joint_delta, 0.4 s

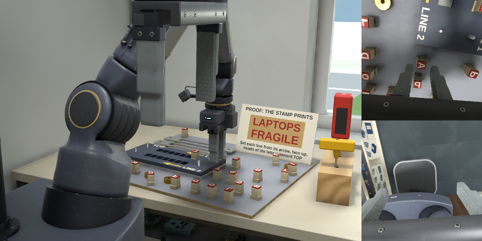R joints -24 11 13 90 -18 92 38, 364 -98 338, 0 0 -100, 0 -100 0, 110. L joints -2 27 -88 117 35 45 75, 171 519 72, 0 0 -100, 5 100 0, 27. Torso joints 529. Base. Camera 553 -505 427, -41 88 -24, 90 43 1

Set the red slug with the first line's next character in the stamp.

R500500500500500500500500 L519502524502504488484500 B500500500
